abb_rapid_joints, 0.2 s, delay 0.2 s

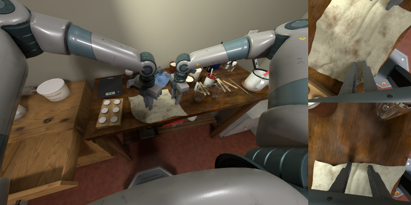R joints 107 48 -121 119 -89 69 -28, 525 -264 160, 0 -1 -100, -100 -9 0, 45. L joints 110 3 -112 106 104 -65 47, 480 -80 206, 0 0 -100, -75 -66 0, 14. Torso joints 705. Base. Head -14 50. Camera 129 -21 672, 62 -16 -77, -25 -97 0
T_ROB_R: MoveAbsJ [107.2,47.9,-121.0,118.7,-88.6,69.1,-27.6], vmax, fine, tool0;
T_ROB_R: g_MoveTo 44.5;
T_ROB_L: MoveAbsJ [109.7,3.1,-112.0,106.4,104.4,-65.3,47.3], vmax, fine, tool0;
T_ROB_L: g_MoveTo 14.0;
Set_torso [704.5];
Set_base [0.0,0.0,0.0];
Set_head [-14.4,50.3];

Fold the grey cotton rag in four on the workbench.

T_ROB_R: MoveAbsJ [106.9,47.9,-121.1,118.6,-88.9,68.8,-27.6], vmax, fine, tool0;
T_ROB_L: MoveAbsJ [109.7,1.9,-112.0,106.0,104.7,-65.0,51.5], vmax, fine, tool0;
Set_base [0.1,-0.1,0.0];
Set_head [-14.4,50.2];
